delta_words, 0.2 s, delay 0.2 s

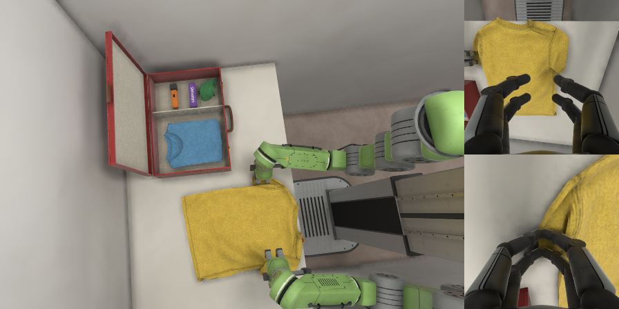R 113 1242 151, -1 98 -17, 8 -17 -98, 0, tips 19 -5 146, 18 5 146, -18 6 146, -18 -4 146. L 132 1037 -167, -1 100 9, 11 9 -99, 37, tips 18 26 147, 18 -26 147, -18 -26 147, -18 27 147. Base. Camera 1257, -1 98 19, 100 1 0

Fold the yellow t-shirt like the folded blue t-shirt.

R right 7 down 1 away 19 cw 7 tipright 1t500521487i500469480m500469479r500531479 L right 0 close 1t500500500i500500500m500500500r500500500 B500500500
